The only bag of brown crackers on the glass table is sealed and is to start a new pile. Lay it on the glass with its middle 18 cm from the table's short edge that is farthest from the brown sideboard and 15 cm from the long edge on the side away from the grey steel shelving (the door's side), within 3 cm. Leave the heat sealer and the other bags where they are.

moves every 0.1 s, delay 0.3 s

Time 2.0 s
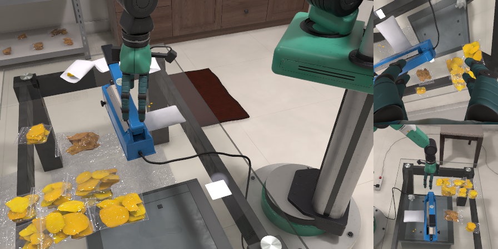C538 R465618429491600500504500400118t518433647i518567647m482567647r482433647e528510454

R450518520499492502500
R452523519499492502500
R456531517500492503500
R462537514500493503500
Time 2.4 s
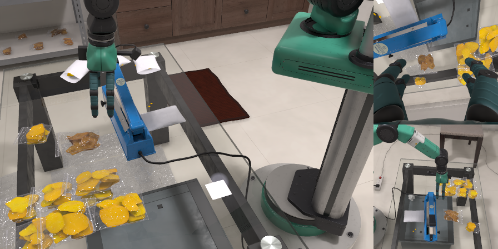C538 R443622438488599498516500401118t518433647i518567647m482567647r482433647e516523459

R472540511
R482539507
R491532503
R496525501
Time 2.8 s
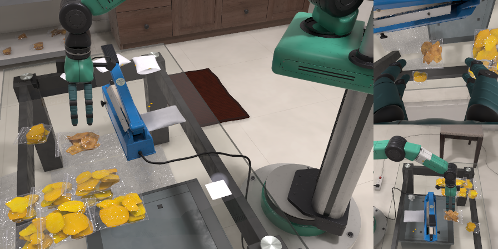C538 R426636445486599496526500403118t518433647i518567647m482567647r482433647e505545463

R498514501
R499506500
hold
hold
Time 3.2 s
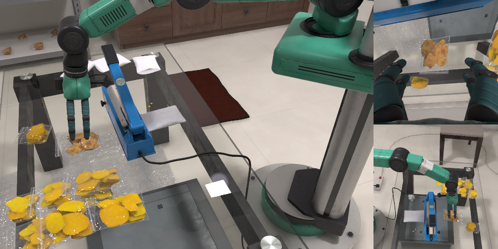C538 R423648446486599496526500404118t518433647i518567647m482567647r482433647e501561464

hold
R499511501500501501500t500506500i500496500m500496500r500504500
R497523502500503501500
R497530502499504501500i500496500m500496500r500504500
R498529501499503501500i500496500m500496500r500504500
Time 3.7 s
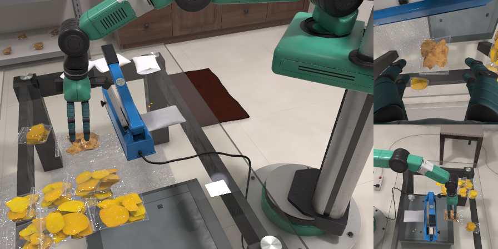C538 R423649446485599496526500403118t518433647i518567647m482567647r482433647e501562464

R499524500t500501500i500496500m500496500r500504500
R500517500t500501500i500496500m500496500r500504500
R500508500t500503500i500496500m500496500r500504500
hold
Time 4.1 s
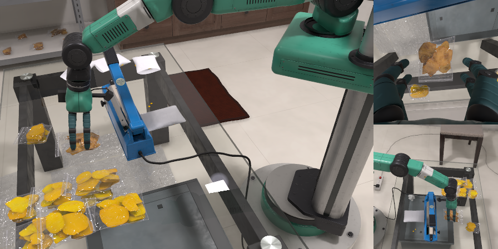C538 R422661447484599496522500402107t518439647i518561647m482561647r482439647e501574464

Rt500503500i500498500m500498500r500502500
Rt500508500i500493500m500493500r500507500
Rt500510500i500489500m500489500r500511500
Rt500509500i500489500m500489500r500511500
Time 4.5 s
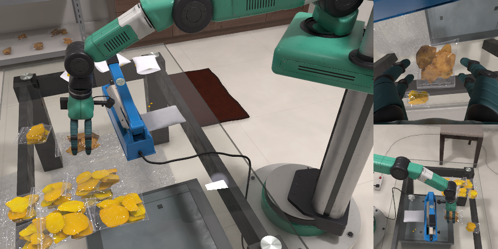C538 R421664447484599496522500402100t518441647i518557647m482557647r482443647e501576464

Rt500507500i500496500m500496500r500504500
Rt500505500i500496500m500496500r500504500
Rt500496500i500498500m500498500r500502500
Rt500497500i500493500m500493500r500507500
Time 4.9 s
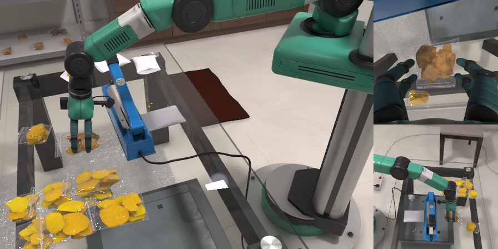C538 R421664447484599496522500402081t518451647i518548647m482548647r482452647e501575464

Rt500499500i500492500m500492500r500508500
Rt500503499i500492499
Rt500504499i500493499m500494499r500506499
Rt500504499i500494499m500494499r500506499
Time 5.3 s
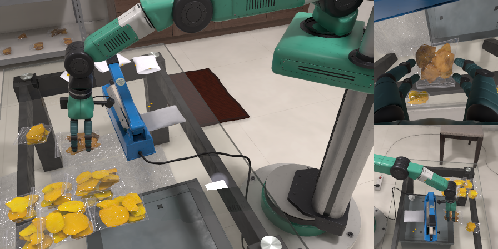C538 R421664447484599496522500402077t518451647i518545647m482544647r482456647e501575464

Rt500504500
Ri500497500
Rr500503500
Rt500502500
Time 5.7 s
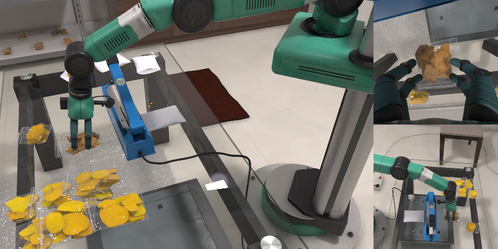C538 R421664447484599496522500402066t518455646i518537646m482536646r482463646e501575464

hold
R500498500
R500493500r500501500
R500485500
R500478500
R500472500
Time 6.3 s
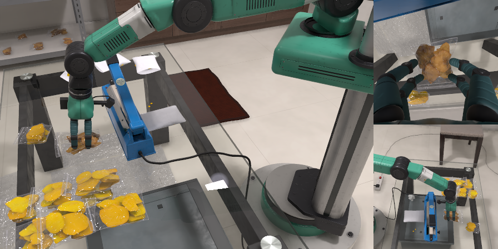C538 R421664447484599496522500402062t518457646i518535646m482535646r482465646e501575464

R500465500
R500461500
R500461500
R501467500
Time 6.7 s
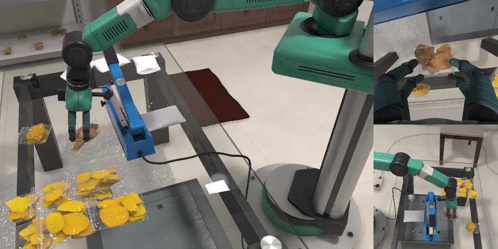C538 R421655447484599496522500402062t518457646i518535646m482534646r482466646e501567464

R500473500t500499500i500509500m500509500r500491500
R500481500
R500491500
hold
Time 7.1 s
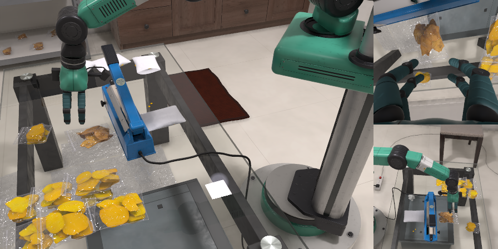C538 R421640447483599496522500402060t518458646i518534646m482534646r482466646e502555465

hold
hold
R500500500499510500500t500490500i500510500m500511500r500490500
R500500500497520499500t500478500i500522500m500523500r500478500
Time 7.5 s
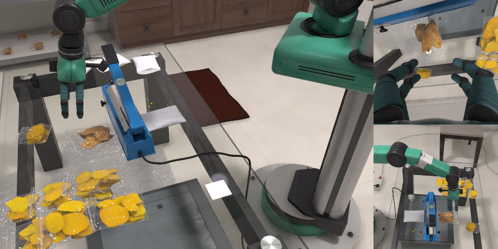C538 R421635447484599496522500402070t518457646i518543646m482542646r482458646e503552465

R500500500495530499500t500477500i500522500m500523500r500477500
R500502500494537498500t500486500i500515500m500515500
R501502501493543498500t500495500
R501502501493546498500
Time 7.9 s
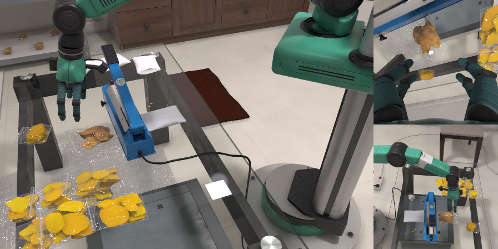C538 R421635447484599496503497400099t518442647i518557647m482557647r482443647e503552465

R501501501492548498500
R502503501492548498500
R502504502493548497500
R502504502493548497500
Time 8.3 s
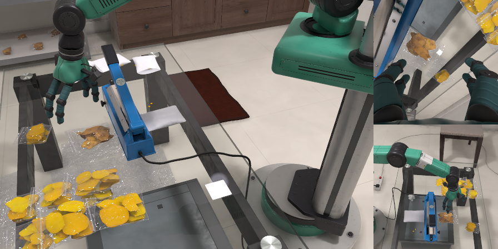C538 R422635447484599497444488418118t518433647i518567647m482567646r482433646e503553465

R502506502493548497500
R503506503494548497500
R505507504494549496500
R506509506495548496500
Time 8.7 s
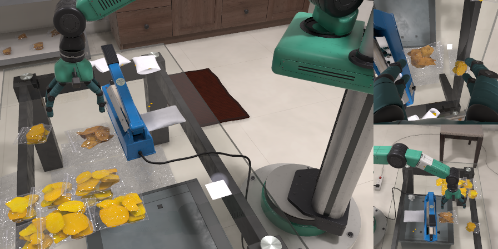C538 R423637448486599497404486474118t518433647i518567647m482567646r482433646e502554465

R507510507496547495500
R507510507497545495500
R507511506498541495500
R507511506498535495500
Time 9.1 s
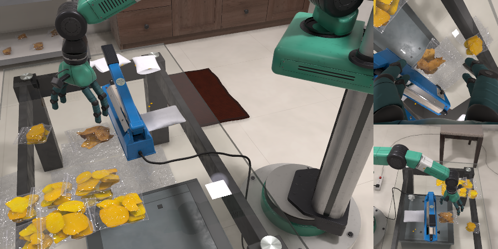C538 R425640450490599498410491542118t518433647i518567647m482567646r482433646e502555466

R506511506499527496500
R505510505500519497500
R504509503500510498500
R502507502500504499500
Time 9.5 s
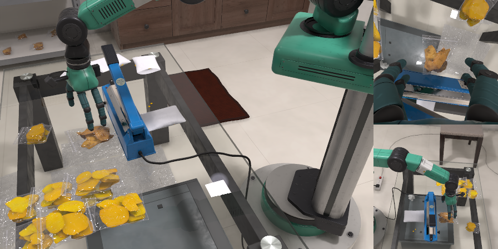C538 R428645452496600498446499584118t518433647i518567647m482567646r482433646e501559467

R501504502
hold
hold
R500500499
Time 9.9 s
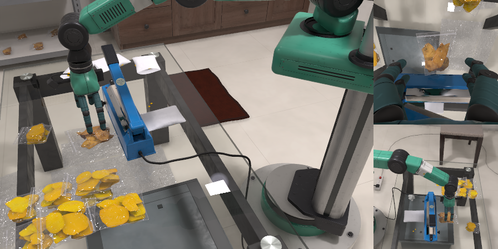C538 R429648453498600499458500591118t518433647i518567647m482567646r482433646e501561467

hold
hold
R500512500t500506500i500495500m500495500r500505500
R499525500500501500500
R499533499t500505500i500495500m500495500r500505500
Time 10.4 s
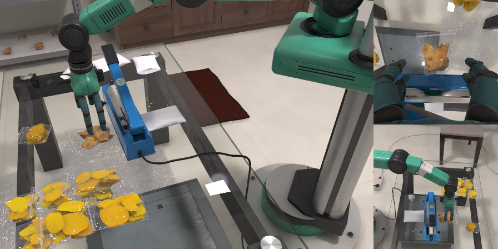C538 R429649453498600499457500590118t518433647i518567647m482567646r482433646e501561467

R499531499500501501500i500495500m500495500r500505500
R500525500t500501500i500495500m500495500r500505500
R500518500t500501500i500495500m500495500r500505500
R500510500t500503500
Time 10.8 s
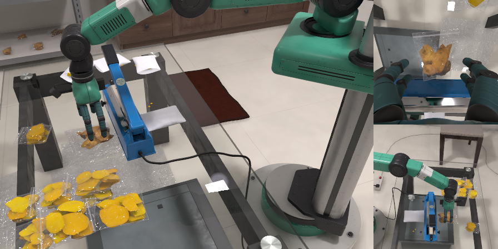C538 R429657453498600499458500591107t518439647i518562647m482562647r482438647e500569467

Rt500503500
hold
Rt500503501i500493501m500493501r500507501
Rt500503500i500495500m500495500r500505500
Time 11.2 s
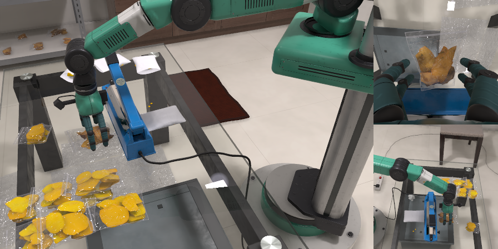C538 R429665453498600499459500591100t518441647i518557647m482557647r482443646e500576467

Rt500511500i500489500m500488500r500512500
Rt500510499i500489499m500489499r500511499
Rt500509500i500489500m500489500r500511500
Rt500506500i500495500m500495500r500505500
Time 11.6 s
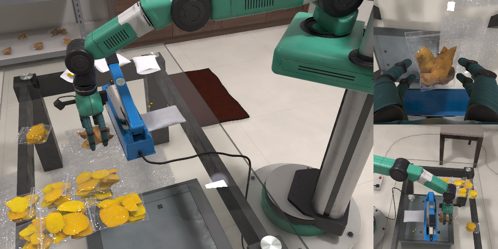C538 R429665453497600499459500591092t518444647i518552647m482552647r482448647e500576467

Rt500506500i500496500m500496500r500503500
Rt500497500i500496500m500496500r500504500
Rt500501499i500489499m500489499r500511499
Rt500502499i500489499m500489499r500511499
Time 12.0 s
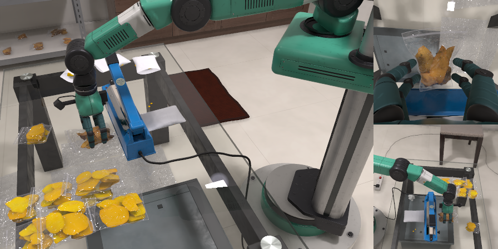C538 R429665453497600499459500591071t518455647i518542647m482542647r482459646e500576467

hold
Rt500505500i500493499m500493499r500508499
Ri500495500m500495500r500506500
Ri500497500r500504500
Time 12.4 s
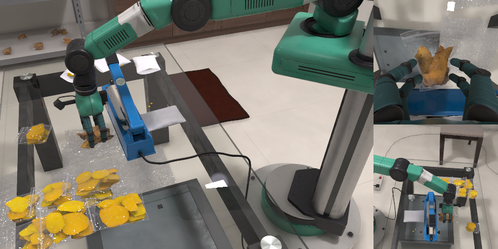C538 R429665453497600499459500591062t518456646i518534646m482534646r482466646e500576467

hold
Rt500502500i500498500m500498500
hold
Rm500499500
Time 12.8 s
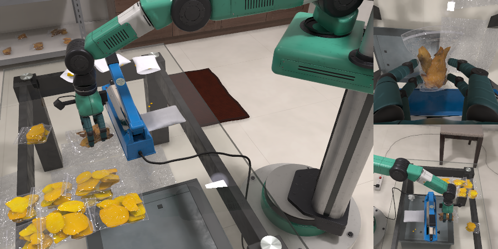C538 R429665453497600499459500591056t518459646i518532646m482531646r482469646e500576467

Rt500501500r500502500
R500499500i500499500
R499495500
R499489500
R499481500r500502500
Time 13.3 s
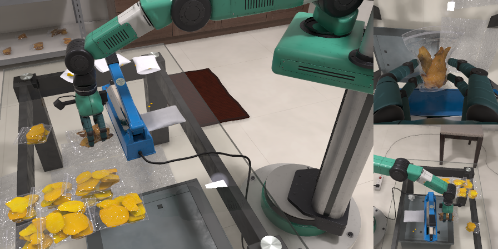C538 R429665453497600499459500591056t518460646i518532646m482531646r482468646e500576467

R499474499
R498466499
R497461499
R497459499m500499500
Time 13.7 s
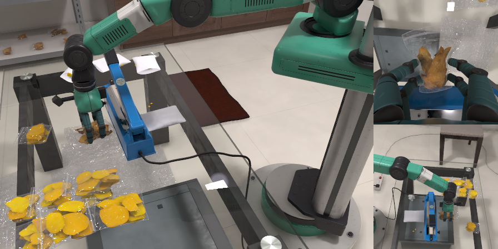C538 R429661453497600499459500591056t518460646i518532646m482531646r482468646e500572467

R498462499
R499468499
R499475499
R499487499
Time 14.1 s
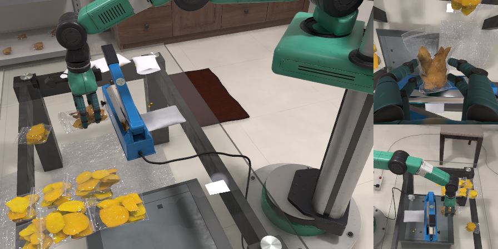C538 R428644453497600499459500591056t518460646i518532646m482531646r482468647e501560467

hold
R500500500
hold
hold
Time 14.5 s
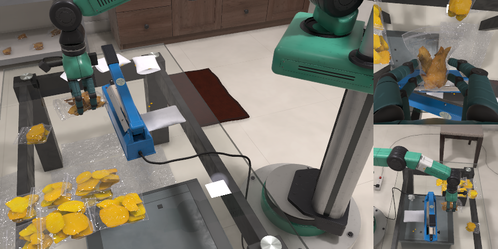C538 R427635452497600499459500591056t518460646i518532646m482531647r482468647e501556467

R500489500
R502477499
R507466495
R514463489
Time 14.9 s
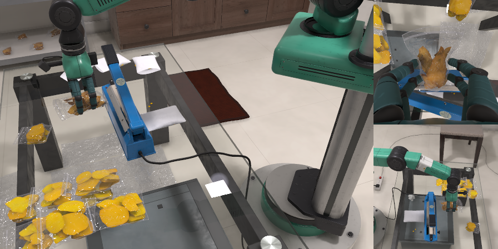C538 R427635452498600499459500591056t518460646i518532646m482531647r482468647e501557467

R525467481
R535476474
R541486469
R543494467
